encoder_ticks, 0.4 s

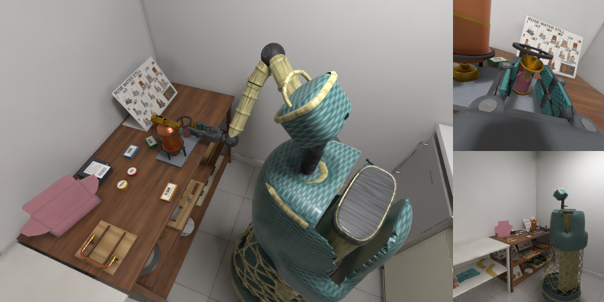R joints 113 31 25 127 -30 80 144, 744 -124 96, 95 32 0, 32 -95 0, 41. Torso joints 593. Base. Camera -34 477 1091, 41 -47 -78, -76 -65 -1
3333,2405,2336,3488,1703,2961,3684,41,593,0,0,2048

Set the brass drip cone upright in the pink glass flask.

3340,2389,2348,3456,1724,2932,3696,31,593,0,0,2048
